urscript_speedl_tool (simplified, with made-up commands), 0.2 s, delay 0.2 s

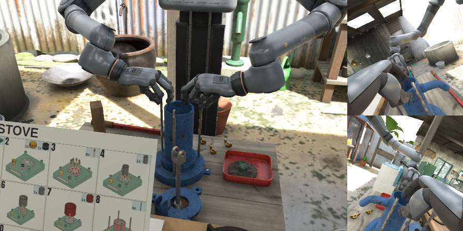R -30 436 826, 50 86 6, 82 -45 -36, 24, tips 17 27 124, 25 68 125, 6 67 124, -13 41 66. L 62 437 809, -43 85 28, 88 47 -7, 28, tips 17 -24 123, 26 -69 125, 6 -68 125, -13 -41 66. Base. Camera 685, 0 51 86, 100 0 0

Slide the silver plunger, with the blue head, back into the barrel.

right: speedl(in_tool([-0.077, -0.043, -0.175, 0.37, -0.32, 0.39]), a=5)
right: rq_move(194)
right: set_thumb([0.000, 0.000, 0.000])
right: set_index([0.000, 0.000, 0.000])
right: set_middle([0.000, 0.000, 0.000])
right: set_ring([0.000, 0.000, 0.000])
left: speedl(in_tool([-0.100, -0.055, -0.075, -0.19, -0.30, -0.51]), a=5)
left: rq_move(181)
left: set_thumb([0.000, 0.000, 0.000])
left: set_index([0.000, 0.000, 0.000])
left: set_middle([0.000, 0.000, 0.000])
left: set_ring([0.001, 0.000, 0.006])
set_base([0.000, 0.000, 0.00])
